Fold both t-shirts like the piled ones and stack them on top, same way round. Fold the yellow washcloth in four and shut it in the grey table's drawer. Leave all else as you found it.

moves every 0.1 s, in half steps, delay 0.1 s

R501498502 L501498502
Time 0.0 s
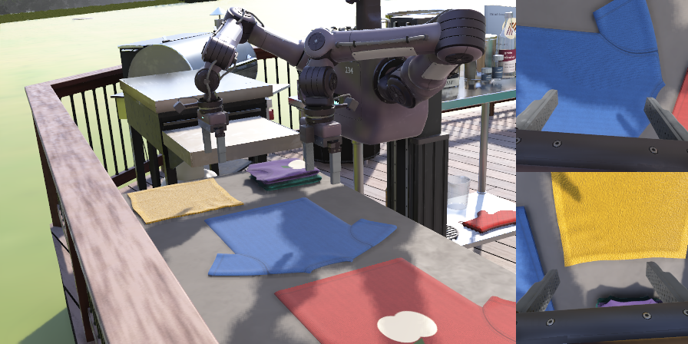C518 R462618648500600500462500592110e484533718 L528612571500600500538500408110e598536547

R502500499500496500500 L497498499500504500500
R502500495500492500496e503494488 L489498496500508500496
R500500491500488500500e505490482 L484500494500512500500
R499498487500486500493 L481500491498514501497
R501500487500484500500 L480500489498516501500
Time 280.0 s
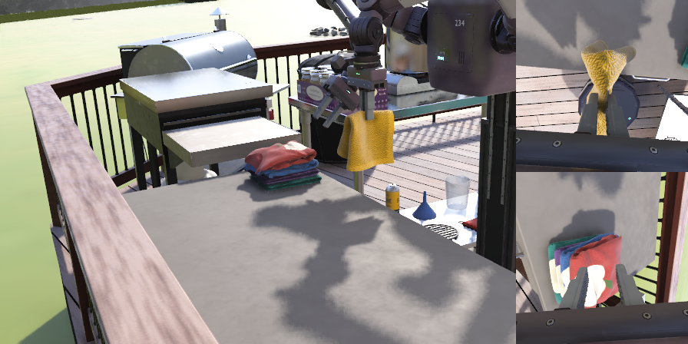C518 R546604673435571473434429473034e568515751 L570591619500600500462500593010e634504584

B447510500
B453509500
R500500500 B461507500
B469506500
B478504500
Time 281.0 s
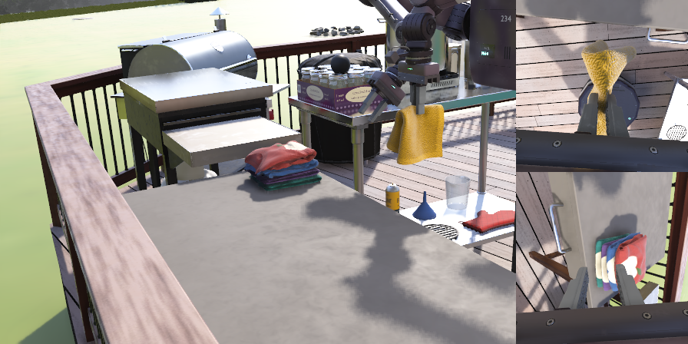C518 R572605679435571474434430473034e596515757 L597592624500600500462500593010e662504590

hold
hold
hold
hold
hold
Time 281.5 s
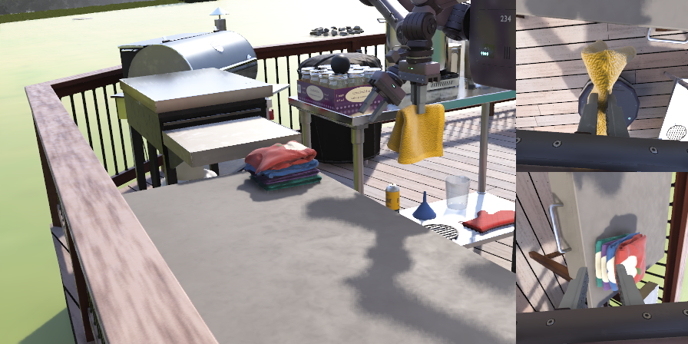C518 R573604679435571473434429473034e596515757 L598591624500600500462500593010e662504590

hold
hold
hold
hold
hold
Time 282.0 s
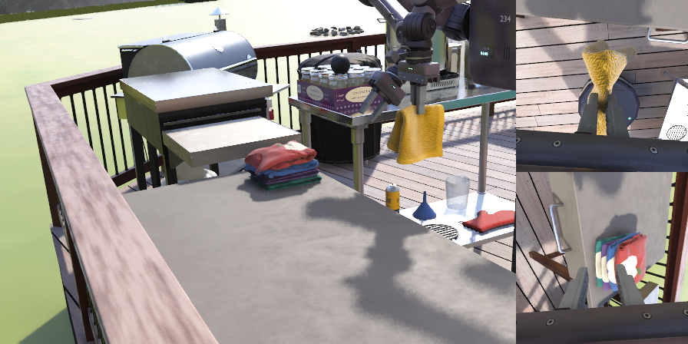C518 R573604679435571473434430473034e596515757 L598591624500600500462500593010e662504590

hold
hold
hold
hold
hold
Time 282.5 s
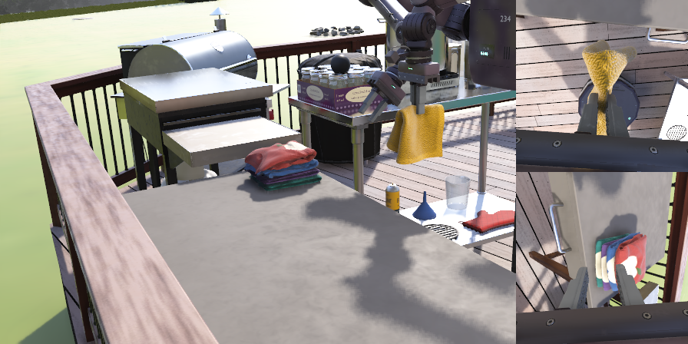C518 R573604679435571473434430473034e596515757 L597591624500600500462500593010e662504590

hold
hold
hold
hold
L503500501
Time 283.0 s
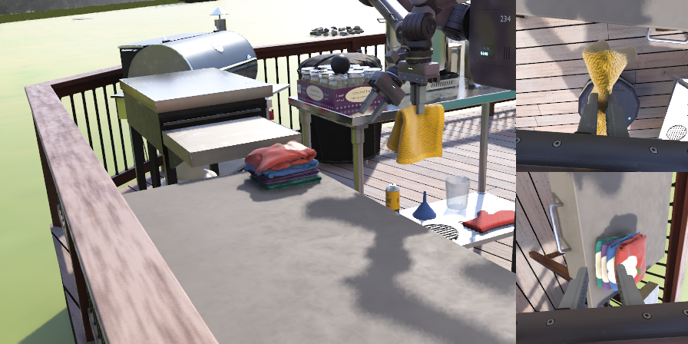C518 R573604679435571473434430473034e596515757 L597591624500600500462500593010e662504590

R503508501e500512500 L503508501e496512502
R503524501e500528500 L503524501e496528502
R502540499e497542499 L502540499e496540502
R502548499e497548497 L502548499e494546501
R503546501e497548497 L503546501e496546500
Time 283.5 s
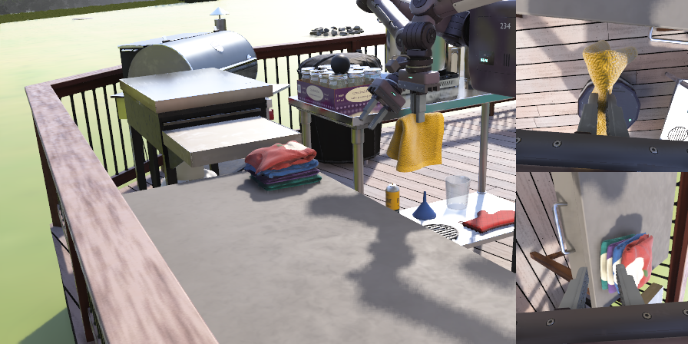C518 R573613679435571473434430473034e596523757 L597600624500600500462500593010e662512589

R503542501e497544499 L504542500e496542502
R504536500e500540500 L504538500e497540503
R504536498e500542500 L503536501e497540503
R502536499e500542500 L503536501e497542503
R501538502e501542502 L502538499e497542503
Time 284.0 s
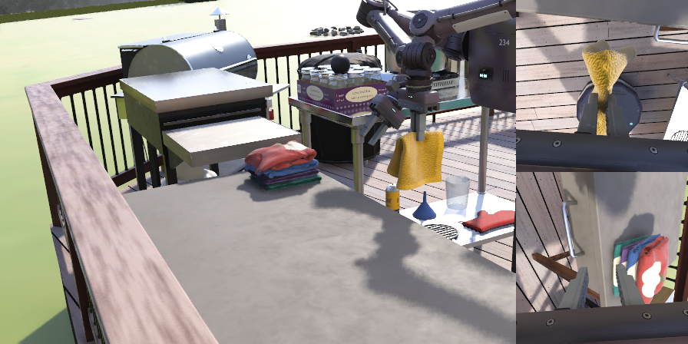C518 R573624679435571473434430473034e596534757 L598611624500600500462500593010e662523589

R503532501e502540504 L502532499e497538503
R502518499e502528504 L503518501e500528504
hold
hold
R504500500
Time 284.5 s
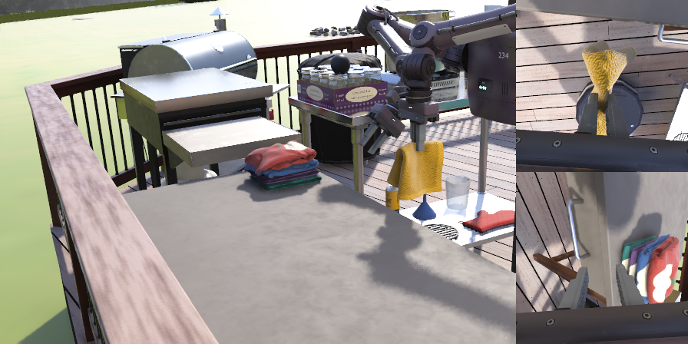C518 R573629679435571473434429473034e596540757 L598616625500600500462500593010e662529590

hold
hold
hold
hold
hold
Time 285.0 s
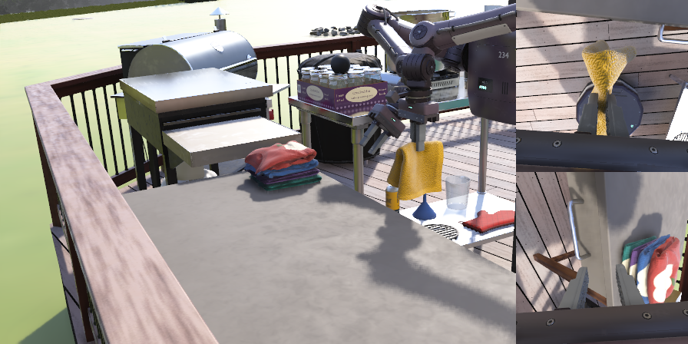C518 R573629679435571473434430473034e596540757 L598616624500600500462500593010e662529590

hold
hold
hold
hold
hold
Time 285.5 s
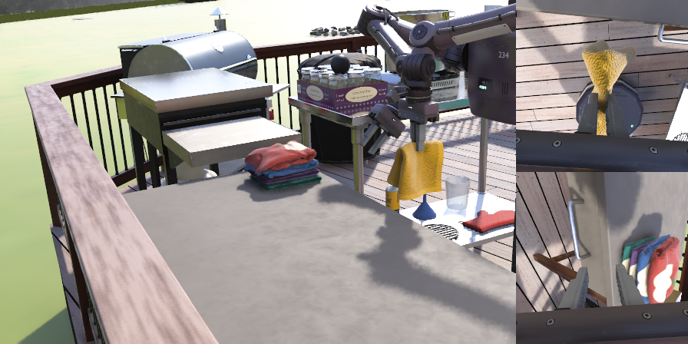C518 R573629679435571473434430473034e596540757 L598616624500600500462500593010e662529590

hold
hold
hold
R499508498499500503500
R498518495
R497526493499500503500
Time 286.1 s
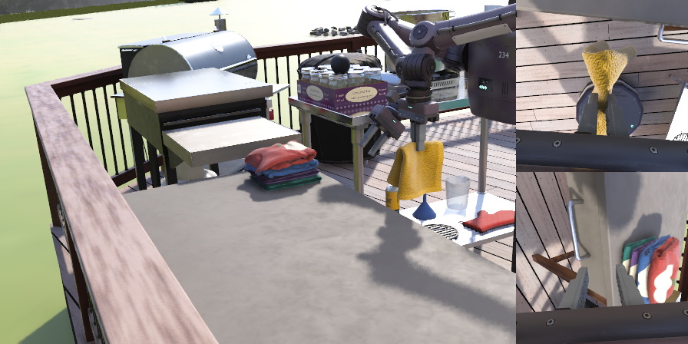C518 R573631679434570473435429473034e595541756 L598616625500600500462500593010e662529590

R494530492498500505500
R496536491498500505500
R496538491498500505500e485536487
R493540490498500505500e484548494
R493544490498500505497e487552499
